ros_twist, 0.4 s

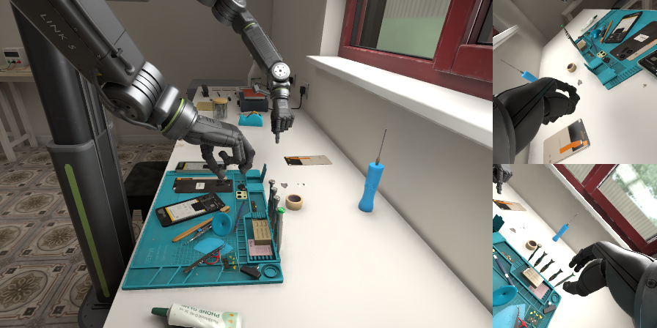R 328 -374 949, 25 5 -97, 95 17 25, 26, tips 12 20 105, 20 59 106, 5 59 106, -8 34 55, -18 33 50. L 484 53 850, -6 0 -100, -13 99 1, 0, tips 28 -65 79, 24 -89 104, 5 -33 54, -8 -32 49, -18 -31 46. Base. Camera 324 -808 1180, 6 89 -45, 100 -6 2

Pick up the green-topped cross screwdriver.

right_twist: {linear: {x: 0.083, y: -0.033, z: -0.042}, angular: {x: 0.01, y: 0.20, z: 0.00}}
right_gripper: {position: 0.026}
right_thumb: {thumb_x: 0.000, thumb_y: 0.000, thumb_z: 0.000}
right_index: {index_x: 0.000, index_y: 0.000, index_z: 0.000}
right_middle: {middle_x: 0.000, middle_y: 0.000, middle_z: 0.000}
right_ring: {ring_x: 0.000, ring_y: 0.000, ring_z: 0.000}
right_little: {little_x: 0.000, little_y: 0.000, little_z: 0.000}
left_twist: {linear: {x: 0.000, y: 0.000, z: 0.001}, angular: {x: 0.00, y: 0.00, z: 0.00}}
left_gripper: {position: 0.000}
left_thumb: {thumb_x: 0.000, thumb_y: 0.000, thumb_z: 0.000}
left_index: {index_x: 0.000, index_y: 0.000, index_z: 0.000}
left_middle: {middle_x: 0.000, middle_y: 0.000, middle_z: 0.000}
left_ring: {ring_x: 0.000, ring_y: 0.000, ring_z: 0.000}
left_little: {little_x: 0.000, little_y: 0.000, little_z: 0.000}
cmd_vel: {linear: {x: 0.000, y: 0.000}, angular: {z: 0.000}}
